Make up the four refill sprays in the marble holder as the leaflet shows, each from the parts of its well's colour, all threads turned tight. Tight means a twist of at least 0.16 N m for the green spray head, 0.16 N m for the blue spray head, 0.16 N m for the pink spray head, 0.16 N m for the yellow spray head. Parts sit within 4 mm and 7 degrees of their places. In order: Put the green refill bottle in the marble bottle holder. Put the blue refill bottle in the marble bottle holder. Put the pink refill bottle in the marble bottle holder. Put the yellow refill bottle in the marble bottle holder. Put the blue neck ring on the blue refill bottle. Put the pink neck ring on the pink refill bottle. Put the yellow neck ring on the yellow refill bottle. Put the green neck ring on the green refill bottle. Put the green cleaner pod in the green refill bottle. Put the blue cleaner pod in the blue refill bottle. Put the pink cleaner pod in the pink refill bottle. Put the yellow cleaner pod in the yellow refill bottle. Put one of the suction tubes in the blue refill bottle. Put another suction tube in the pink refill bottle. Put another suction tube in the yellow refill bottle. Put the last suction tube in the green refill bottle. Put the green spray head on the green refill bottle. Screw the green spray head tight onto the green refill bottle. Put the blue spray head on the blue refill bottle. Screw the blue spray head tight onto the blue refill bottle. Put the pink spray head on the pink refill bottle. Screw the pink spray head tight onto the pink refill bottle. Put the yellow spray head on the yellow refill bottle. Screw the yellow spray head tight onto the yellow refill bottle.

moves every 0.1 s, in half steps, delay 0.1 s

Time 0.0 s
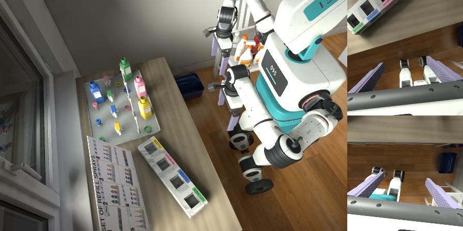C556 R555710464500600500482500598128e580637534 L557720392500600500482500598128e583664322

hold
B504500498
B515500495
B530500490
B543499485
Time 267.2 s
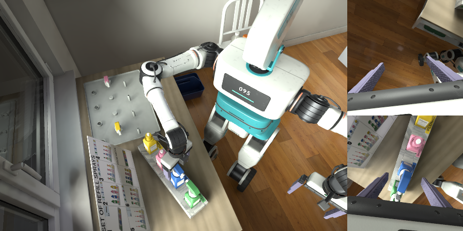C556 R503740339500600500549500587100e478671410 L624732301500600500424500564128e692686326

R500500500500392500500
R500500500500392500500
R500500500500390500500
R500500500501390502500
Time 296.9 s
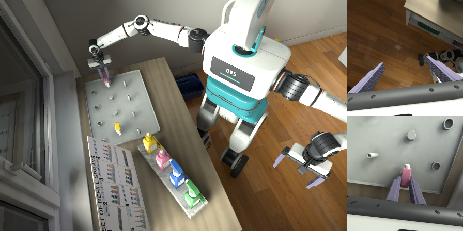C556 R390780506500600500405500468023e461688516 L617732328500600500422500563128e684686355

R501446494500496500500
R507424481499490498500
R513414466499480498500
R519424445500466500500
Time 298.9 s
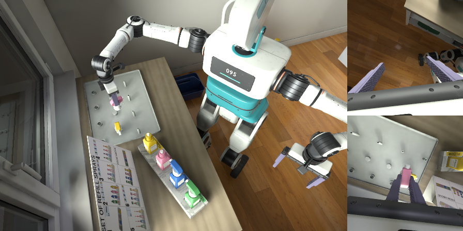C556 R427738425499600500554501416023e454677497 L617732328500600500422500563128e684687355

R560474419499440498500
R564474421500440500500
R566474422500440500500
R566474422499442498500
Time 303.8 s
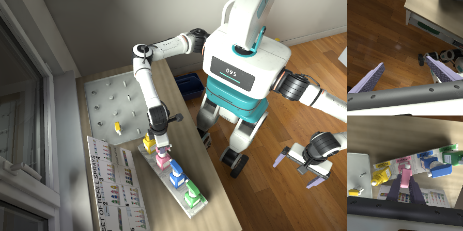C556 R486739362499600500516500401023e467669434 L617732328500600500422500563128e684687355

R500502500499606498500
R502502499500608500500
R502502499500608500500
R502502499500598500500
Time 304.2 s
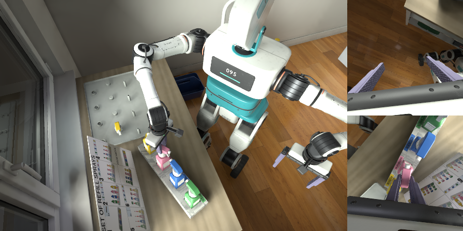C556 R486739362499600501431500428023e469667434 L617732328500600500422500563128e684687355

R500502500499560498500e503488500
R500500500499522498500
hold
hold
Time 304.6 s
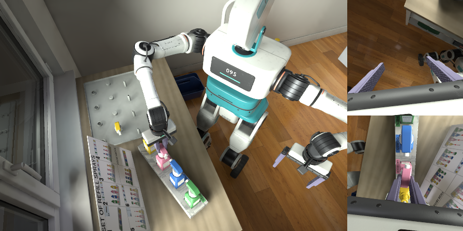C556 R486739362499600501414500449023e469665434 L617732328500600500422500563128e684687355

R500500500500498500540
R500500500500500500540
R500502500500500500540
R500502500500500500540
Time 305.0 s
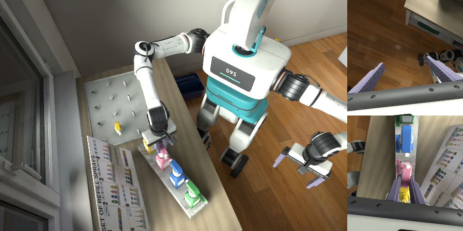C556 R486739362499600501414500449033e469665434 L617732328500600500422500563128e684687355

R500500500500500500540
R500500500500500500537
hold
hold
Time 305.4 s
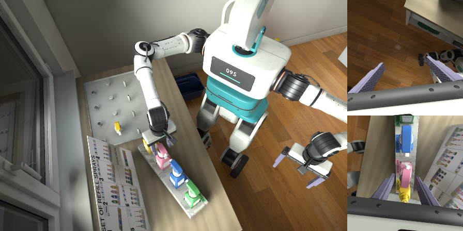C556 R486739362499600501414500449063e469665434 L617732328500600500422500563128e684687355

hold
hold
R500500500500492500500
R500500500500454500500
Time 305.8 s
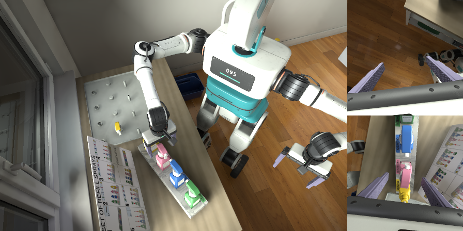C556 R486739362499600501414500448100e469665434 L617732328500600500422500563128e684687355

R500500500499412498500
R500500500499394498500
R500498500500392500500
R500500500500390500500
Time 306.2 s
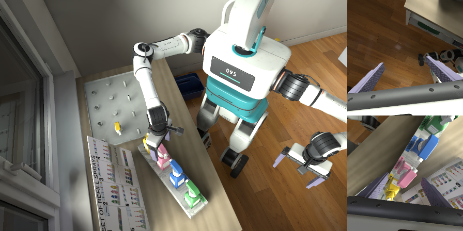C556 R486739362500600500463500407100e468667434 L617732328500600500422500563128e684687355

R500500500500390500500
R499500498498392501500
R500500500500392500500
R500502500500390500500
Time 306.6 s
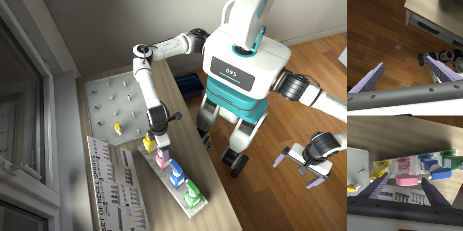C556 R486739361499600500544500410100e467670434 L617732328500600500422500563128e684687355

R499500498500390500500
R500500500500392500500
R500500500500392500500
R500500500500390500500
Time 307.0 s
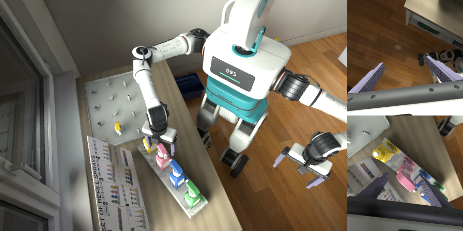C556 R486739361500600499596500473100e467672434 L617732328500600500422500563128e684687355

R500500500500390500500e500500500
R500500500500392500500
R500500500500392500500
R500500500500390500500
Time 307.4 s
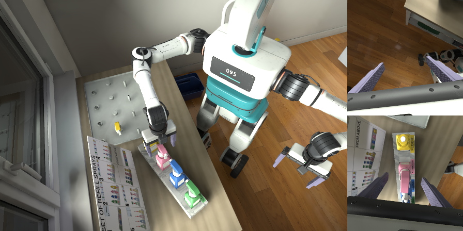C556 R486739362500600500579500562100e467673435 L617732328500600500422500563128e684687355

R500500500500390500500
R500500500500392500500
R500500500500392500500
R500500500501390502500
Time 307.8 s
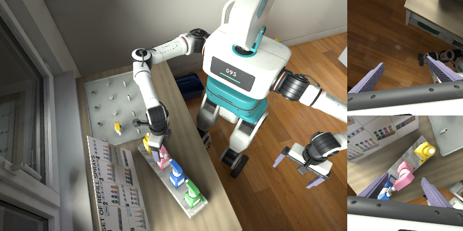C556 R486739362501600500507500600100e466675434 L617732328500600500422500563128e684687355

R500500500501390502500
R502500499500392500500
R500502500500392500500
R498500501500390500500
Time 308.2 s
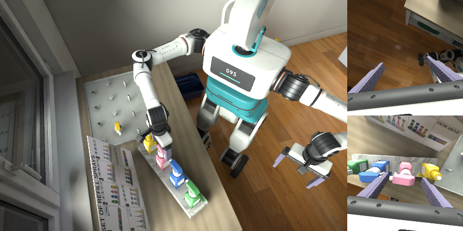C556 R486739361500600500431500572100e466677434 L617732328500600500422500563128e684687355

R500500500500390500500
R500500500500392500500e500496503
R500500500500398500500
R500498500500436500500
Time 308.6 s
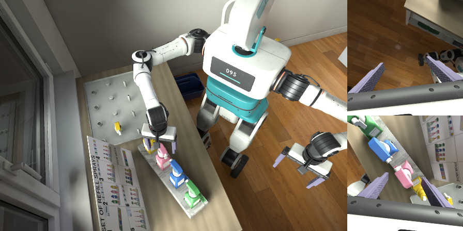C556 R486739362500600500400500508100e466677434 L617732328500600500422500563128e684687355

hold
hold
hold
R500500500500500500460
R500500500500500500460
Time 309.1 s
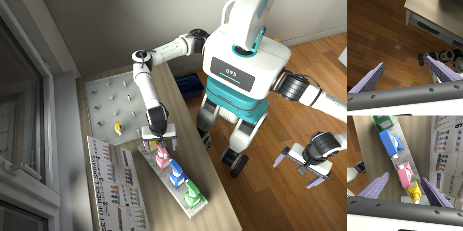C556 R486739362500600500401500489100e466677434 L617732328500600500422500563128e684687355

R500500500500500500460
R500500500500500500460
R500500500500500500460
R500500500500500500460
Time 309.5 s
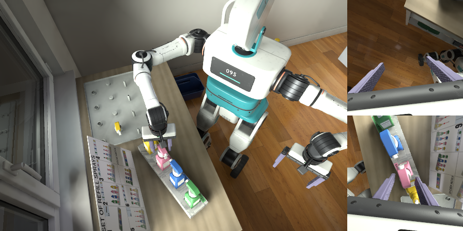C556 R486739362500600500401500489060e466677434 L617732328500600500422500563128e684687355

R500500500500500500460
R500500500500500500490
R502500499500500500490
R500500500500500500490
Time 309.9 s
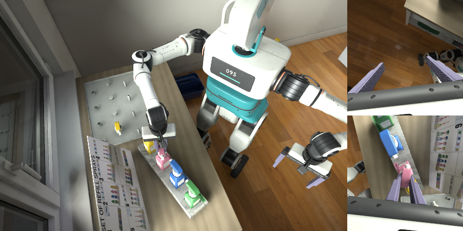C556 R486739361500600500401500489023e467677434 L617732328500600500422500563128e684687355

R500500500500526500490
R500502500500570500500
R500502500498600501500
R500502500500608500500
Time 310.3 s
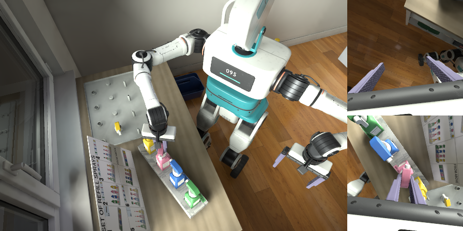C556 R486739362500600500406500534023e466676434 L617732328500600500422500563128e684687355

R500502500500608500500
R500502500500610500500
R500502500500610500500
R500502500500610500500
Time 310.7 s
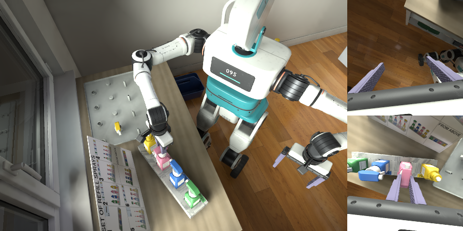C556 R486739361500600500462500592023e466676434 L617732328500600500422500563128e684687355

R500502500500610500500
R500502500500608500500e502490499
R500502500500608500500
R500502500500610500500
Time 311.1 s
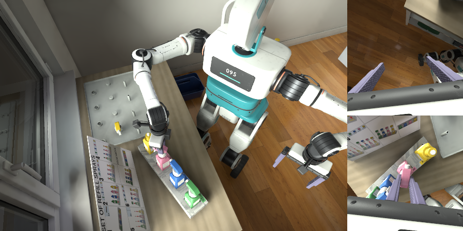C556 R486739361500600500533500594023e467675434 L617732328500600500422500563128e684687355

R500502500500610500500
R500502500500610500500
R501502502500610500500
R501502502500610500500
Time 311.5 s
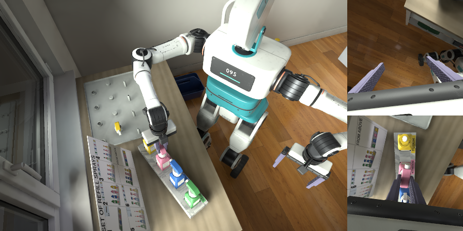C556 R486739361500600500592501538023e467674434 L617732328500600500422500563128e684687355

R500502500500608500500
R500502500502608499500e503490500
R500502500500610500500
R501502502500610500500
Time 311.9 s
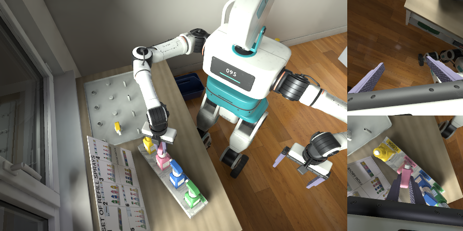C556 R486739361499600500585501448023e467671434 L617732328500600500422500563128e684687355

R501502502499610498500
R500502500499610498500
R500502500500608500500
R502502499500608500500
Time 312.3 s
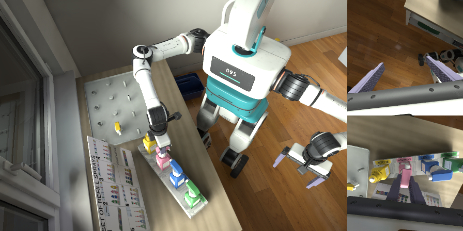C556 R486739362499600500519500402023e467670434 L617732328500600500422500563128e684687355

R502502499499610498500e503486500
R500502500499610498500
R500502500500610500500
R500502500500610500500
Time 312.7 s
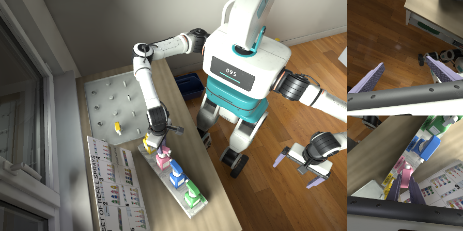C556 R486740362500600500440500420023e468667434 L617732328500600500422500563128e684687355

R500502500500584500500
R500502500500540500500
hold
hold
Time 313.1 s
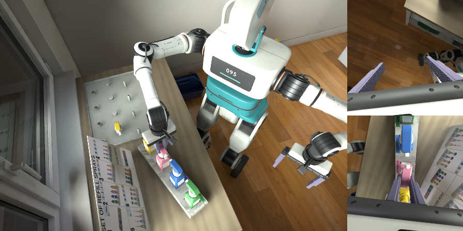C556 R486740362500600500414500449023e468666434 L617732328500600500422500563128e684687355

R500500500500500500540
R500500500500500500540
R500500500500498500540
R500500500500498500540
R500500500500500500540
